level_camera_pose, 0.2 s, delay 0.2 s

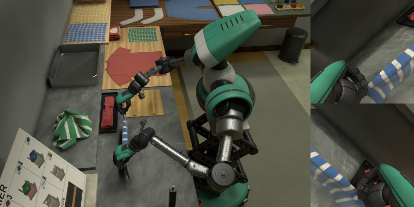R -173 1051 1120, -2 100 0, -98 -2 -21, 0, tips 16 44 122, 21 56 125, 4 53 124, -12 50 122, -27 52 110. L -145 1056 794, -1 100 0, 100 1 -2, 0, tips 16 -43 122, 21 -57 125, 4 -56 124, -13 -54 122, -27 -55 109. Base. Camera 1210, 0 66 75, 100 0 0
R457763530498600500402498479000t500500500i500500500m500500500r500500500l500500500 L464764449499600500600501498000t500500500i500500500m500500500r500500500l500500500 B500500500

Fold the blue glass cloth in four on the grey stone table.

R462769531t501508497i499492497m500499499r500501500 L469770450499600500600501498000t501495498i500506498m500501500
